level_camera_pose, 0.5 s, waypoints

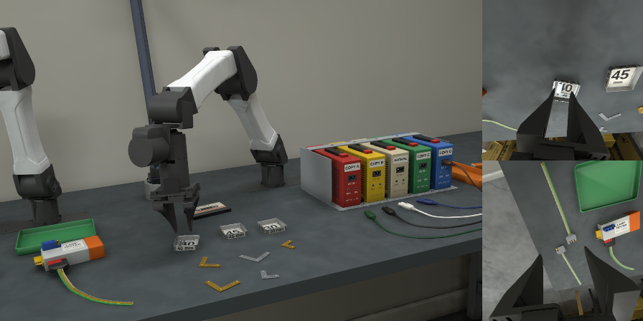R -532 258 840, 3 100 3, 95 -4 32, 75. L -141 375 931, 3 99 -15, 100 -3 -1, 27. Camera 412, -1 25 97, 100 5 0
R367565460503600503595496532075 L465594483503599485600497499027

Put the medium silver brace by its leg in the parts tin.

L469576490501598481600499499075
